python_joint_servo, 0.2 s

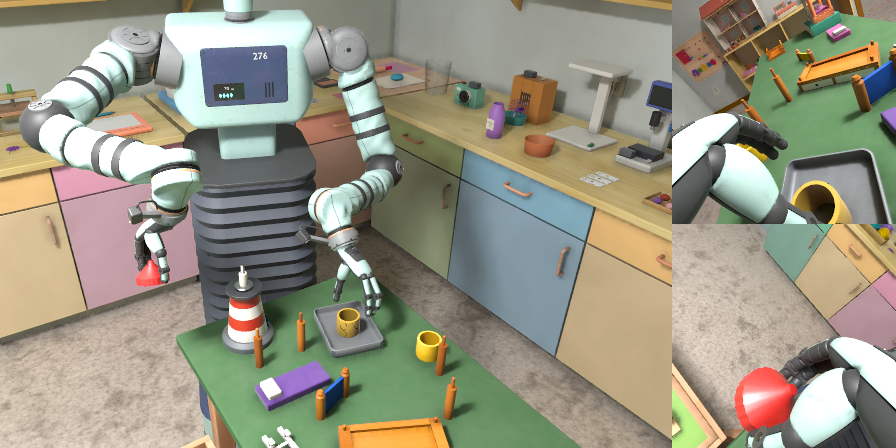R joints 73 44 -68 85 133 -138 -102, 495 -210 949, 32 1 -95, -80 -53 -28, 48, tips 13 9 105, 17 70 105, 3 68 105. L joints 19 20 -35 102 13 -94 112, 487 152 817, 25 -16 -95, -80 -59 -11, 74, tips 13 4 105, 18 -82 105, 3 -82 106. Torso joints 296. Base. Camera 1353 -95 1512, -85 20 -49, 23 97 1
right.servo_j([1.268, 0.774, -1.185, 1.492, 2.318, -2.414, -1.774])
right.gripper.move(0.048)
right.move_thumb(0.013, 0.009, 0.105)
right.move_index(0.017, 0.070, 0.105)
right.move_middle(0.003, 0.068, 0.105)
left.servo_j([0.330, 0.346, -0.604, 1.789, 0.225, -1.635, 1.957])
left.gripper.move(0.074)
left.move_thumb(0.013, 0.004, 0.105)
left.move_index(0.018, -0.082, 0.105)
left.move_middle(0.003, -0.082, 0.106)
torso.move(0.296)
base.move(0.000, 0.000, 0.000)

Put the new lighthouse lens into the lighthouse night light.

right.servo_j([1.269, 0.773, -1.186, 1.490, 2.319, -2.415, -1.773])
right.gripper.move(0.033)
right.move_thumb(0.014, 0.031, 0.102)
right.move_index(0.016, 0.055, 0.104)
right.move_middle(0.004, 0.062, 0.104)
left.servo_j([0.364, 0.355, -0.511, 1.777, 0.265, -1.679, 1.961])
left.gripper.move(0.075)
left.move_thumb(0.013, 0.005, 0.105)
left.move_index(0.018, -0.083, 0.105)
left.move_middle(0.003, -0.083, 0.106)
